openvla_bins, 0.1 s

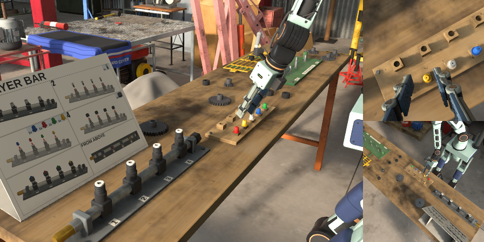R 209 -37 1170, -31 68 67, 74 -27 62, 40. Base. Camera 528, 1 -91 -41

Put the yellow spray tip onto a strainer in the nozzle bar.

128 131 130 128 128 128 74 128 128 128
